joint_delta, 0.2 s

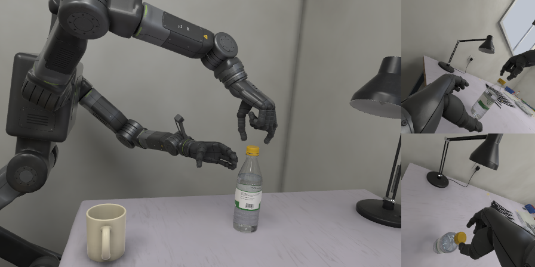R joints -19 132 17 90 94 -53 62, 560 -470 241, 0 0 -100, 82 -57 0, 25, tips 15 20 125, 15 75 125, 6 43 74, -10 40 66, -21 39 59. L joints 56 -3 -66 74 -164 11 -81, 528 -284 123, -9 -98 -20, -97 13 -20, 89, tips 15 5 125, 21 -99 125, 4 -99 126, -12 -100 122, -27 -97 106. Torso joints 192. Camera 223 -1197 407, 26 94 -21, 97 -25 6

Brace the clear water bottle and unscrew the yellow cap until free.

R484492488520468526533502t500498500i500501500m500500501r499500500l501500500 L500500500500500500500501t500500500i500500500m500499500r500500500l500500500
